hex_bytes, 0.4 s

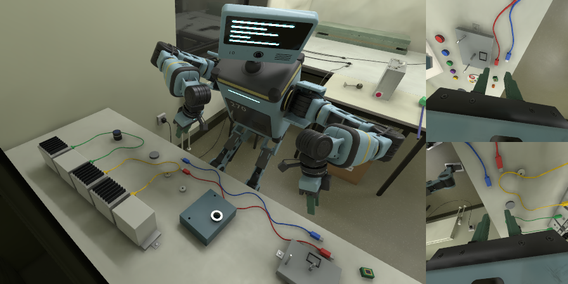R -87 555 743, -29 93 21, -61 -1 -79, 33. L 345 561 415, 23 93 -27, 60 8 79, 33. Base. Camera 729, 4 62 78, 100 -7 0

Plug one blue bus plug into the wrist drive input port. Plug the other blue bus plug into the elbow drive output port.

800800800800800800B38800800800800800800B336B986E899
